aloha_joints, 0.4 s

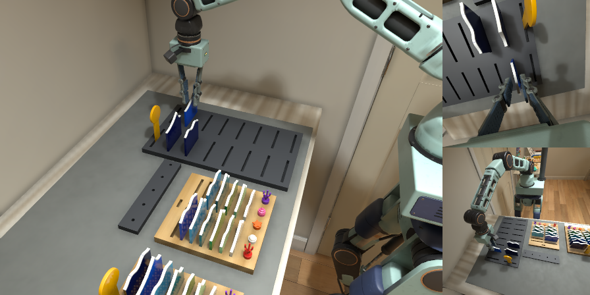R joints 14 62 8 55 -8 64 82, 681 -123 105, 0 -1 -100, 100 1 0, 22. Torso joints 430. Base. Camera 308 710 688, 23 -72 -65, -94 -34 4
[0.245, 1.075, 0.135, 0.952, -0.139, 1.122, 1.440, 0.16, 0.430, 0.000, 0.000, 0.000]

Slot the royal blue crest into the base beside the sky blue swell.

[0.245, 1.075, 0.135, 0.952, -0.139, 1.122, 1.440, 0.00, 0.430, 0.000, 0.000, 0.000]
